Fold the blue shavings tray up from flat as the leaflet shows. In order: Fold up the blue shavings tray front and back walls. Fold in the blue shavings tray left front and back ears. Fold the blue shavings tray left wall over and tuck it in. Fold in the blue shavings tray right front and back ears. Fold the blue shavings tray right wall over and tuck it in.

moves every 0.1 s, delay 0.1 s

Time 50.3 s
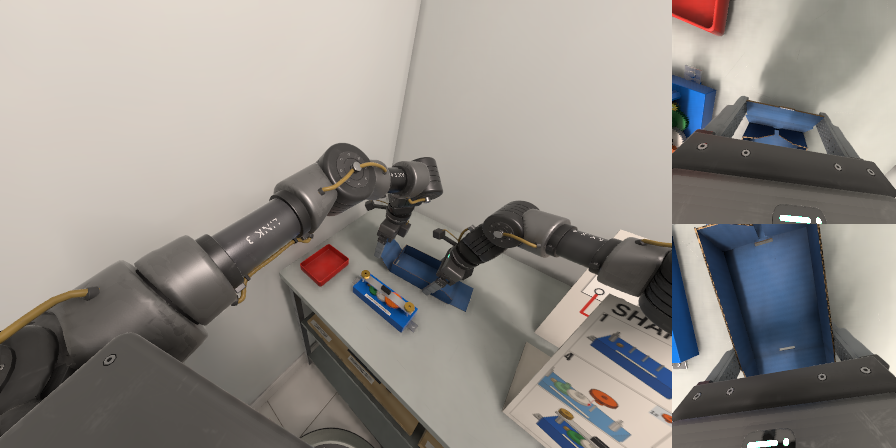C541 R576646349474595519559500580104e617560282 L544634373490599507559500581095e504548329

L516492488497500497500
L515495489497500496515
L511498492497500496500
L504498496497500495500
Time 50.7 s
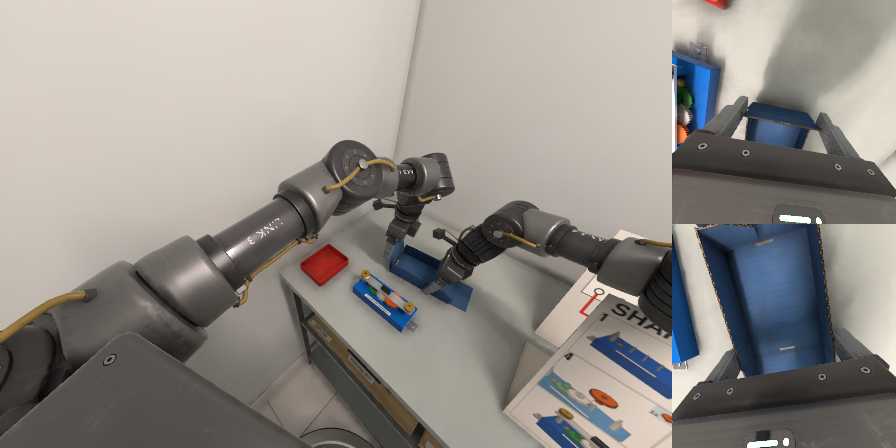C541 R575646349474595519559500580104e617560282 L550632369495600504560500580110e505547328

L488493508495500494500
L473488521494500493478
L463493529493500490500
L461504529492500488460
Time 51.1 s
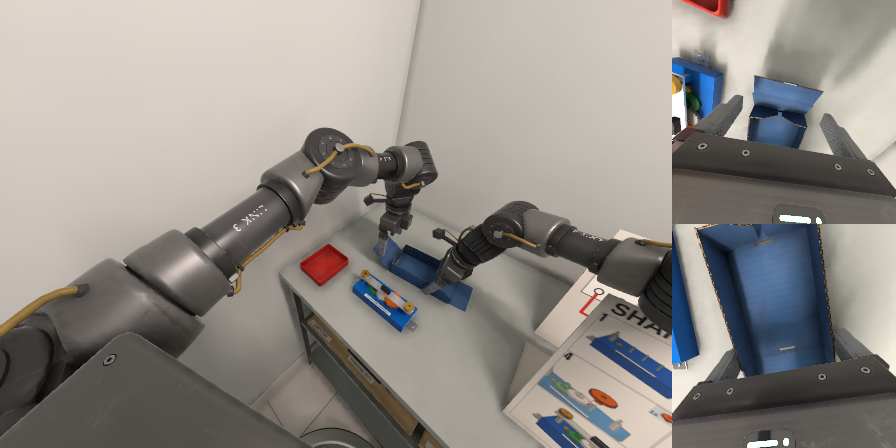C541 R575646349474595519559500580104e617560282 L542629375505600497560500580094e492544337

L470518521490500488472
L483525512490500488464
L499527501491500488500
L508522495492501488470
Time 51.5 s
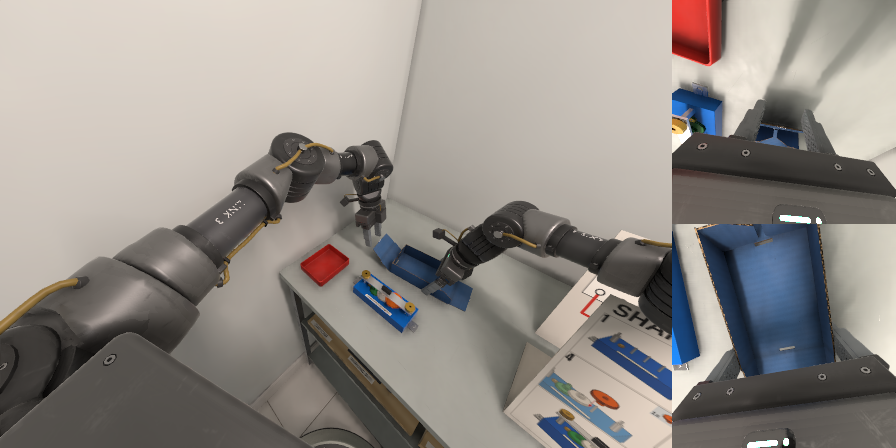C541 R575646349474595519559500580104e617560282 L534637380521596484560500580044e480552343

L515512489496509489500
L518500486502518489471
L519490482508529489500
L518486480513537490500
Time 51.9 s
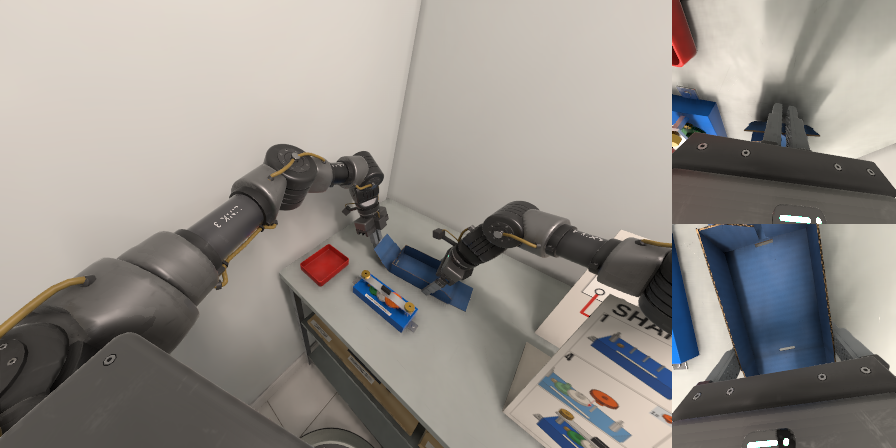C541 R576646349474595519559500581104e617560282 L540638375531593479575490565000e476554345

L517484478517543492500e496471500
Re500499501 L516484478520546494500
L513484478521548498500
L512485481522548500510
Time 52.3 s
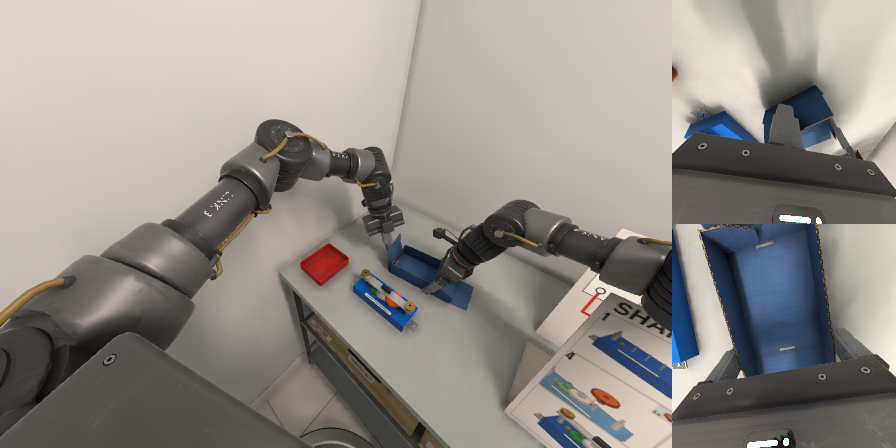C541 R575645349474595519559500581104e617559282 L546631367527595485596473506000e477541343

L510491484520546502500e520477488
L508499488517542503528e519489490
L507506492512531502500e516499493
L506511495506519501522e512507496
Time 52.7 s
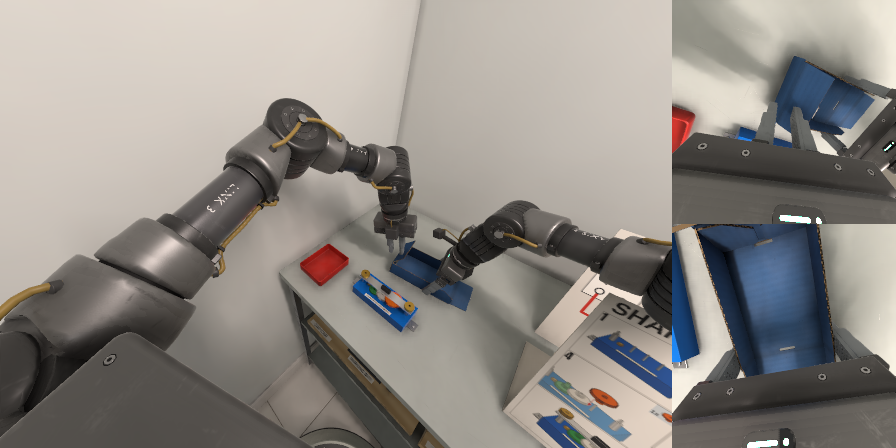C541 R575645349474595519559500581104e617559282 L550630362519598495583482448028e484536340

L504515498502509501500e509512498
L503516499502503501497
L503516498503500503500
R499500500 L503515497504500505495
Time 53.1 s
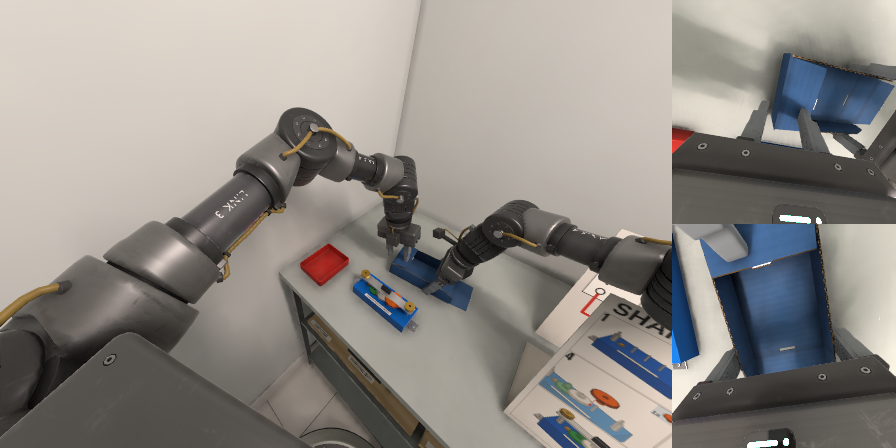C541 R575645349474595519559500581104e617559282 L551636361516599497579485441039e488540338

L503514498505500507500e520512491
L501514499506500508495e519514491
L500514500505499507500e518515491
L499513501504500505487e512513494
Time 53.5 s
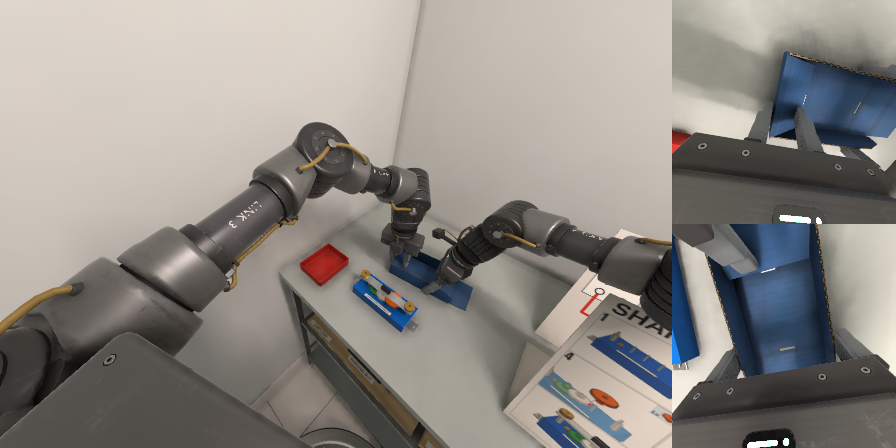C541 R575645349474595519559500580104e616559282 L552641361507600504580497440031e495544335

L497509502e506510497
L498506500500500501490e500508501
L497503502500500500491
L497503502500500500492
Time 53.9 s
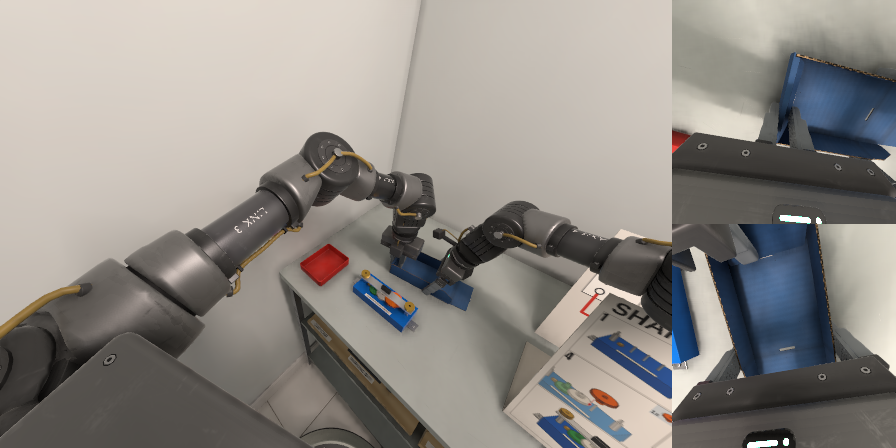C541 R576645349474595519560500580104e617559282 L551643362505600505581499441013e496547335

L497503502
hold
L500506500
L500509500500500500497
